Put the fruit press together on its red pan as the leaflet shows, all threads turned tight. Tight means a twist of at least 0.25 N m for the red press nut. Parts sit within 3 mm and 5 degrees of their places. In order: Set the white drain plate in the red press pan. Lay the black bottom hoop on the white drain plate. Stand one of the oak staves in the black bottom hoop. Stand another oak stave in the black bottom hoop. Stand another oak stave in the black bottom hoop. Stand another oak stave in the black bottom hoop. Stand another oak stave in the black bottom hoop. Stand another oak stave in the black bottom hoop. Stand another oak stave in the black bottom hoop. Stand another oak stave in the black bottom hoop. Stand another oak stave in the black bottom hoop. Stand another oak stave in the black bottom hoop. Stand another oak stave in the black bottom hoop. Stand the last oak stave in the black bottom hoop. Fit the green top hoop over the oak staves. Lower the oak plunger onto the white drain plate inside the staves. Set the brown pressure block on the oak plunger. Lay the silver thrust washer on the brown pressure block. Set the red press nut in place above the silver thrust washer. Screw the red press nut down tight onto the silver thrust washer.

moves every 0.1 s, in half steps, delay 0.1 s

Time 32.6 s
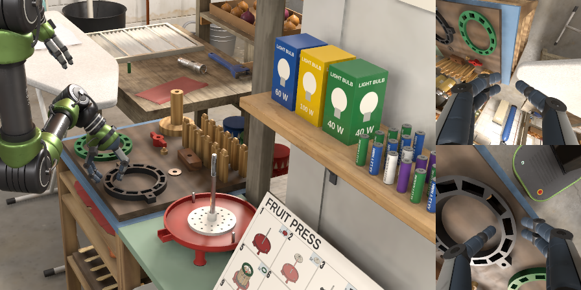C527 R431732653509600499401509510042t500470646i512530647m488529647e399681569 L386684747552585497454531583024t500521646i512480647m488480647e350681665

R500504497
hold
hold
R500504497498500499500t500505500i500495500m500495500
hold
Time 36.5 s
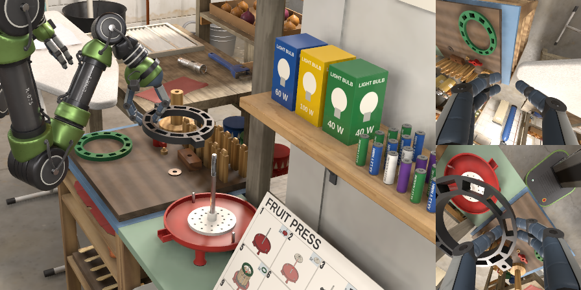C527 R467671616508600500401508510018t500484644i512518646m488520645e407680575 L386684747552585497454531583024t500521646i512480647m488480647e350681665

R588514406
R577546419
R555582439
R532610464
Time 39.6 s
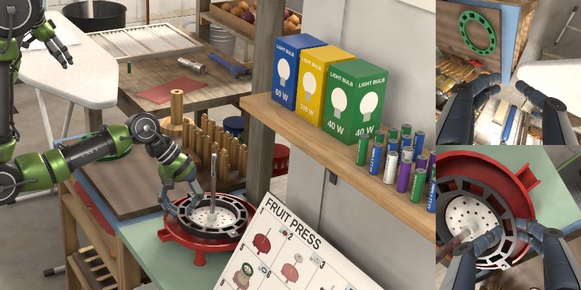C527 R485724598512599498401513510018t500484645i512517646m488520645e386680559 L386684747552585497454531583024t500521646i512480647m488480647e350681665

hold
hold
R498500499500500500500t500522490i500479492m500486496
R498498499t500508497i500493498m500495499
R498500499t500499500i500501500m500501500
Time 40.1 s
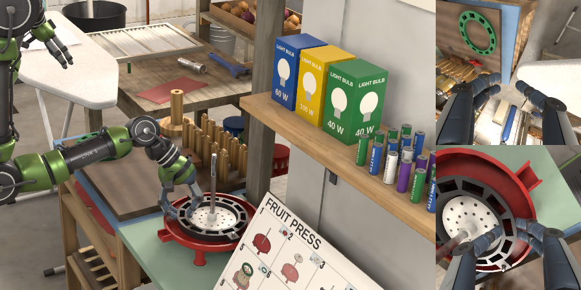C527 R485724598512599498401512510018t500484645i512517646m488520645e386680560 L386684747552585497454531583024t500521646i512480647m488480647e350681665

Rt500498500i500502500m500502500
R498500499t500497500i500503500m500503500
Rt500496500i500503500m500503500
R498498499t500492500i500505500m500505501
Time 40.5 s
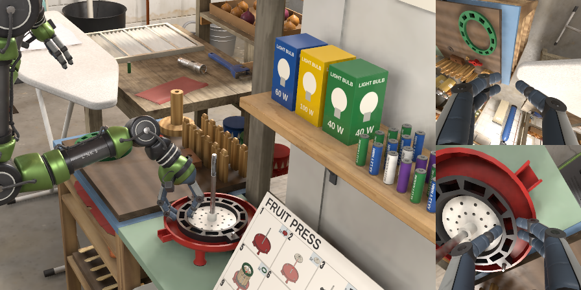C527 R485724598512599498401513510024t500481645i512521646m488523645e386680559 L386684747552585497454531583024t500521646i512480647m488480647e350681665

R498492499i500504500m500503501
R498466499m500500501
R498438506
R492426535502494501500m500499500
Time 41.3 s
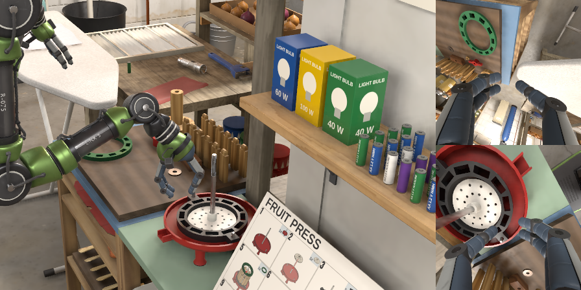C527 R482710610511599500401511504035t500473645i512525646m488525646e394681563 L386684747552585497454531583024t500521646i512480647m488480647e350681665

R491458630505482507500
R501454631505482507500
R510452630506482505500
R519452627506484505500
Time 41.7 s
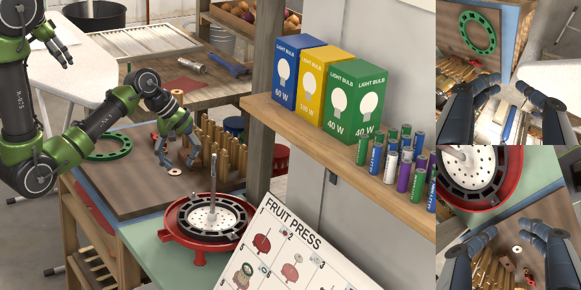C527 R481703633507600503400507493035t500473645i512525646m488525646e406680574 L386684747552585497454531583024t500521646i512480647m488480647e350681665

R523450626506484505500
R530448624503486505500
R533448623505486504500
R537446621505486504500
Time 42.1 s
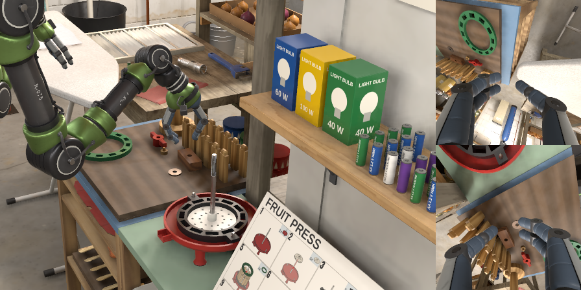C527 R486695655503600505401504484035t500473645i512525646m488525646e418676591 L386684747552585497454531583024t500521646i512480647m488480647e350681665

R537446621505486504500
R538446620505486504500
R538446620505484504500
R541446620506484505500
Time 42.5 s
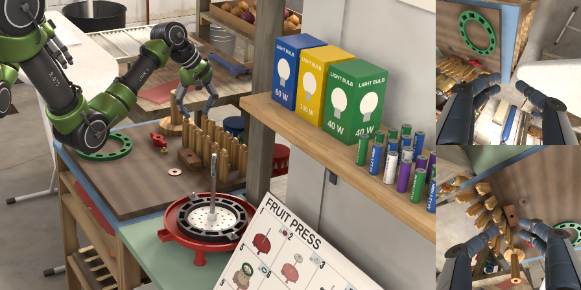C527 R492686676500600507403502476035t500473645i512525646m488525646e429666607 L386684747552585497454531583024t500521646i512480647m488480647e350681665

R541448620506484505500
R543464618506482505500
R539488613506480505500
R530538587506480505500
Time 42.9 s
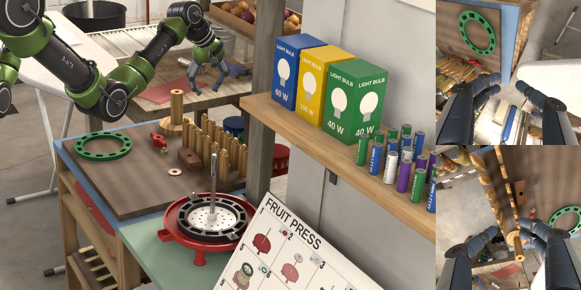C527 R499679697496599510406499466035t500473645i512525646m488525646e439652622 L386684747552585497454531583024t500521646i512480647m488480647e350681665

R518586557508480506500
R509622523506482505500
R503634505506482505500
R501626496506486502500
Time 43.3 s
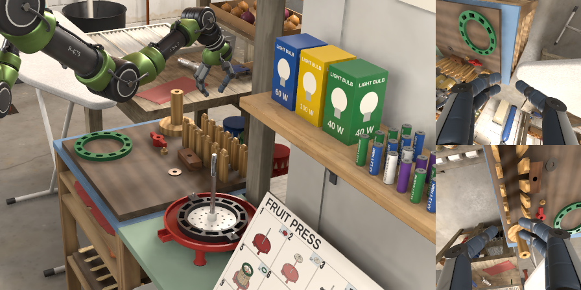C527 R503693708491599511410497456035t500473645i512525646m488525646e441648624 L386684747552585497454531583024t500521646i512480647m488480647e350681665

R499612494506490502500
R499592494504494501500
R498576496
R498558496
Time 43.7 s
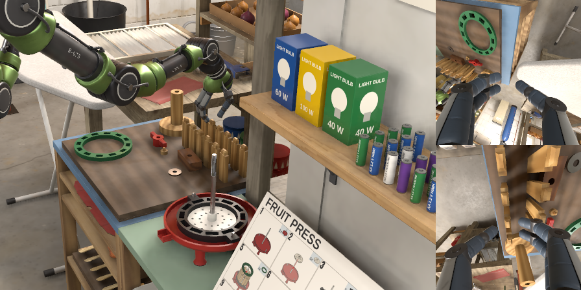C527 R503712708488598513413496450035t500473645i512525646m488525646e442649623 L386684747552585497454531583024t500521646i512480647m488480647e350681665

R498542496
R498524496
R498512496
R500504497
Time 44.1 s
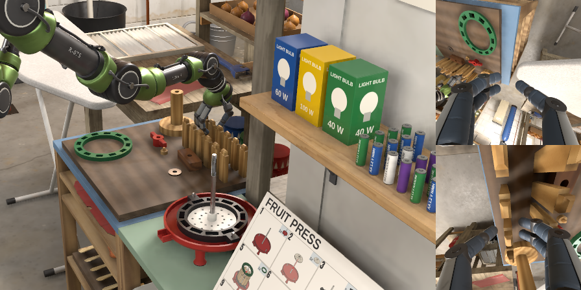C527 R503719708488598513414497450035t500473645i512525646m488525646e442648623 L386684747552585497454531583024t500521646i512480647m488480647e350681665

hold
hold
hold
Rt500503500i500497500m500497500
R497496497t500511500i500489500m500489500
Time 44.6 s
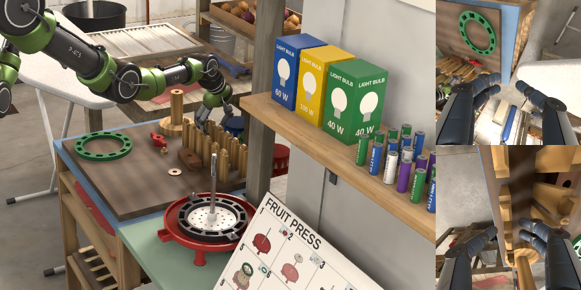C527 R503719708488598513414497450034t500474645i512525646m488525646e442648624 L386684747552585497454531583024t500521646i512480647m488480647e350681665

R497494497i500489500
Rt500511500i500489500m500489500
R500494497t500503499i500497499m500497499
R500494497t500512495i500490496m500490496
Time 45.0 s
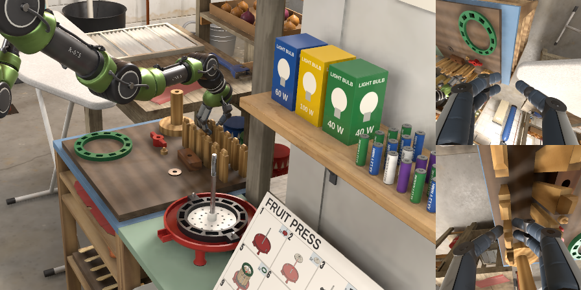C527 R503719708488598513414497450011t500485645i512513646m488513646e442648623 L386684747552585497454531583024t500521646i512480647m488480647e350681665

Rt500502499i500498499m500498499
R500490497t500511496i500490497m500491497
R498474496t500521490i500482493m500483493
R498450496t500527484i500477489m500477489
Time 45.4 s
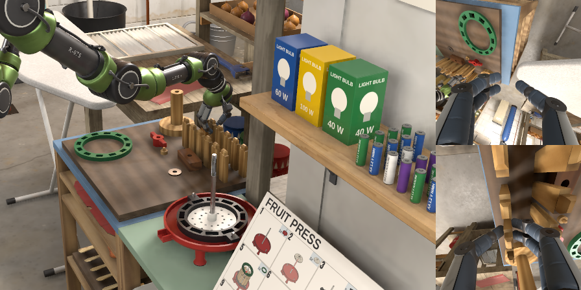C527 R503717708488598513413497450007t500488644i512511646m488511645e442649623 L386684747552585497454531583024t500521646i512480647m488480647e350681665

R498422496500504500500t500526485i500478489m500479490
R500400497500506500500t500524487i500480490m500480491
R497384495499510502500t500523488
R493378486499512502500t500522488m500480491
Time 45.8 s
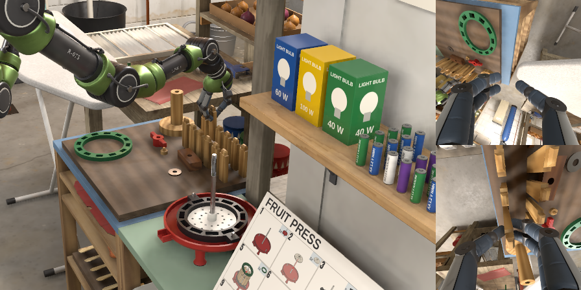C527 R503703707489598514412497453006t500489643i512511646m488511645e441650622 L386684747552585497454531583024t500521646i512480647m488480647e350681665

R481388463499512502500i500480491
R468408438499512502500t500522489i500481491m500481491
R456442409499512502500t500521489
R448468390500512503500
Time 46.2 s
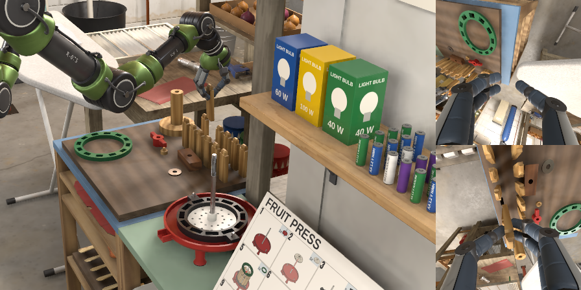C527 R499686699489598514409496459006t500488643i512511646m488511645e438655618 L386684747552585497455531583024t500521646i512480647m488480647e350681665

R449488377500514503500
R455496372499514502500
R470496369499514502500
R487496368497514503500
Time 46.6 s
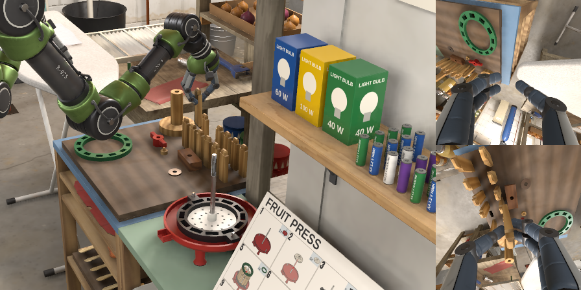C527 R491684679490598516406496467006t500488643i512511646m488511645e430667605 L386684747552585497455531583024t500521646i512480647m488480647e350681665

R506494365497514503500
R520492366497512503500
R531490368499510502500
R540486373499510502500
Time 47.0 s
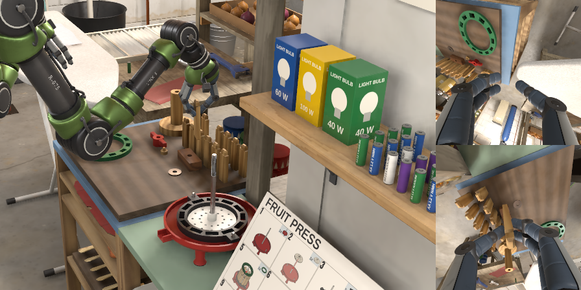C527 R493683656490598516404494474006t500488643i512511646m488511645e428672593 L386684747552585497455531583024t500521646i512480647m488480647e350681665

R546486375499510502500
R552486377499510502500
R557486378500510500500t500520490
R558484379500510500500
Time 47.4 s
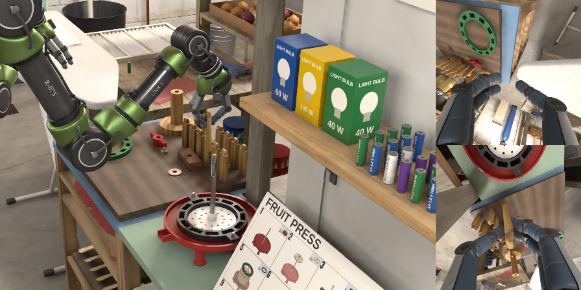C527 R502680635490598516402494480006t500488643i512511646m488511645e430674586 L386684747552585497455531583024t500521646i512480647m488480647e350681665

R560484381500512500500
R560484381499512502500
R558484382499512502500
R558488382497512500500
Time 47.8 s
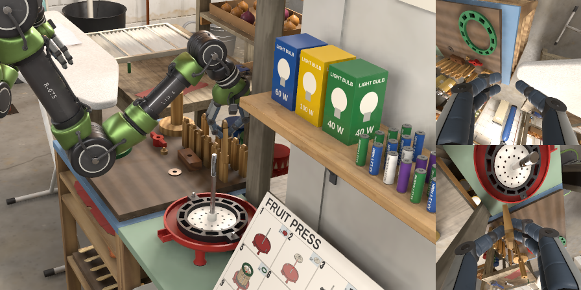C527 R512678615491598517401493487006t500488643i512511646m488511645e435673580 L386684747552585497455531583024t500521646i512480647m488480647e350681665

R556508385500512500500
R551532394500514500500
R536568426500514500500
R519594458497512500500
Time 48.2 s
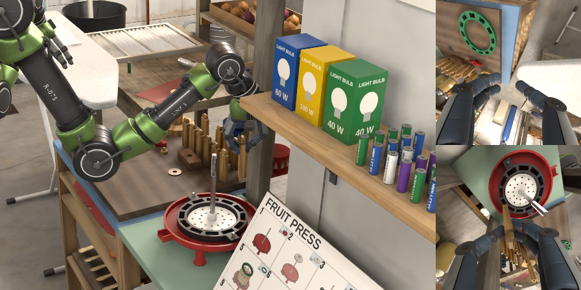C527 R522682597491598518400492494006t500488643i512511646m488511645e437673574 L386684747552585497454531584024t500521646i512480647m488480647e350681665

R506600484497510500500
R498586496
R497560500
R497540500
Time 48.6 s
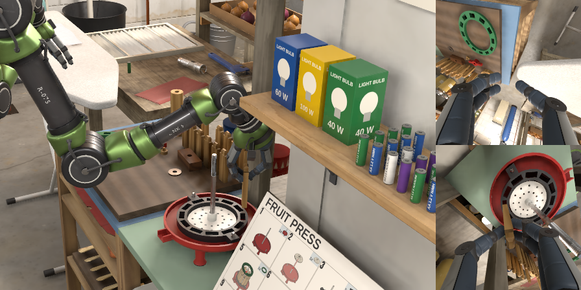C527 R522698595492598517400492499006t500488643i512511646m488511645e431675572 L386684747552585497454531583024t500521646i512480647m488480647e350681665

R498522499
R498512499
R498504499
hold
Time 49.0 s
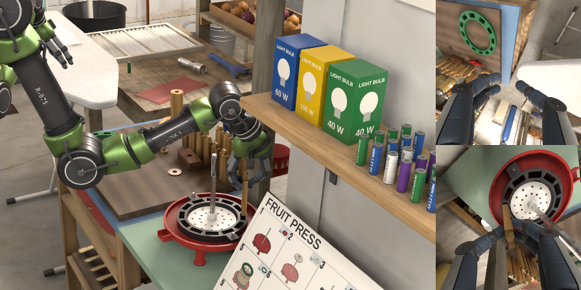C527 R522701595492598517400492499006t500488643i512511646m488511645e430675572 L386684747552585497454531584024t500521646i512480647m488480647e350681665

hold
hold
hold
hold
R497498500
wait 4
Rt500519491
hold
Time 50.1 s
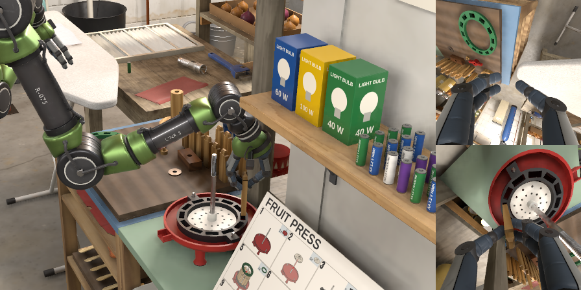C527 R522701596492598517400492499006t500488643i512511646m488511645e430676572 L386684747552585497454531583024t500521646i512480647m488480647e350681665

hold
R500508500500502500500
R499516502499502502500m500482491
R499524502t500519491
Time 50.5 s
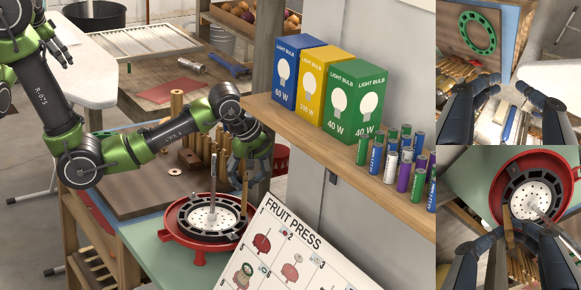C527 R522702596492598517400492500006t500488643i512511646m488511645e429676572 L386684747552585497454531583024t500521646i512480647m488480647e350681665

R497524500
R498524499500502500500
R498524499
R498520499
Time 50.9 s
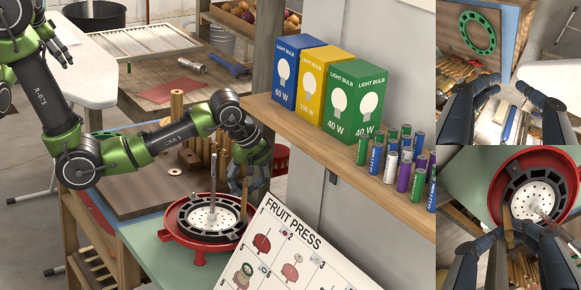C527 R522707596491598517400491500006t500488644i512511646m488511645e428676572 L386684747552585497454531583024t500521646i512480647m488480647e350681665

R498512499
R498506499
hold
hold
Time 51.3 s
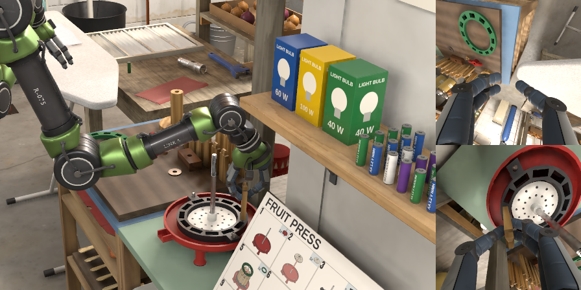C527 R522708596492598517400491501006t500488644i512511645m488511645e428676572 L386684747552585497454531583024t500521646i512480647m488480647e350681665

Rt500514494i500486493m500486494
R498498499t500505498i500495498m500495498
R498496499t500499500i500501500m500501500
R498492499t500498500i500502500m500502500
R498468499t500497500i500503500m500503500
R498438499i500503500
R498404499498496499500i500502500m500502500
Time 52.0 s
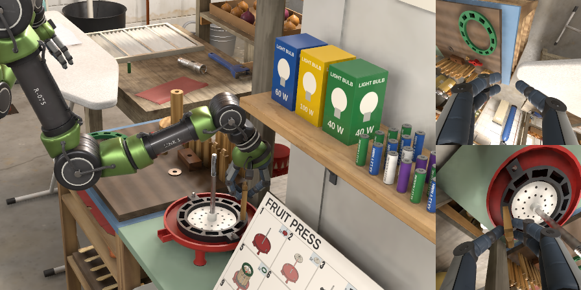C527 R522706596491598517400491501012t500485644i512514646m488514646e429676572 L386684747552585497454531583024t500521646i512480647m488480647e350681665

R496384502498494499500t500498500i500503500m500503500
R491374514498490499500t500497501i500503500m500503500
R483380530498488499500i500503501m500503501
R467410559496486499500t500498501
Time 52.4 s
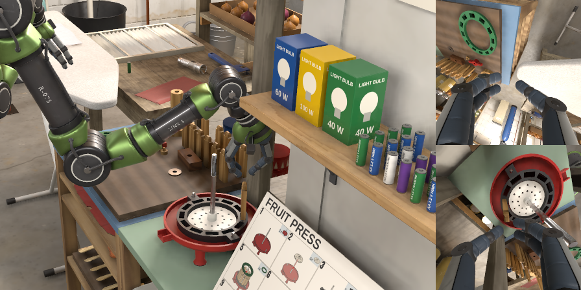C527 R522687597492598516400492497018t500482644i512517646m488517646e436673574 L386684747552585497454531583024t500521646i512480647m488480647e350681665

R453446588494484498500t500498501
R441480609494484498500m500501500
R437498617497486497500
R436506618498488499500
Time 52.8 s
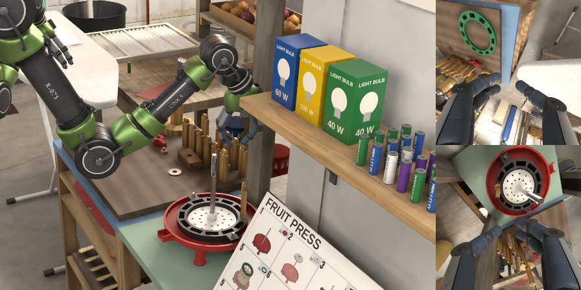C527 R514678612492599512401494488021t500480645i512519647m488519647e435673581 L386684747552585497454531583024t500521646i512480647m488480647e350681665

R437508617498488499500
R437510617498488499500
R439510618497488497500
R440510619497488497500
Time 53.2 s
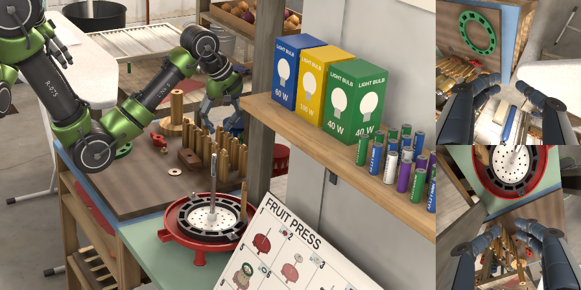C527 R504679632493599509402494481022t500480645i512519647m488519646e430673588 L386684747552585497454531583024t500521646i512480647m488480647e350681665

R442508621497490497500
R445506620498490499500
R449504621498488499500
R457504625498488499500
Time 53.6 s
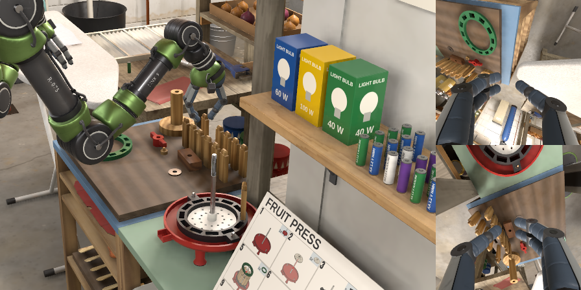C527 R494681653493600507403495475022t500480645i512519647m488519646e428671596 L386684747552585497454531583024t500521646i512480647m488480647e350681665

R462502627497486497500
R472500628497486497500
R481498630497484497500
R492504629497484497500
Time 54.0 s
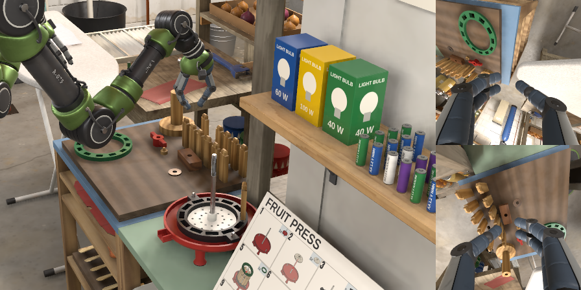C527 R488681675494600504406495467022t500480645i512519647m488519646e429665609 L386684747552585497454531583024t500521646i512480647m488480647e350681665

R499516624497484497500
R501546605497484497500
R502578579498484496500
R501608545498486496500
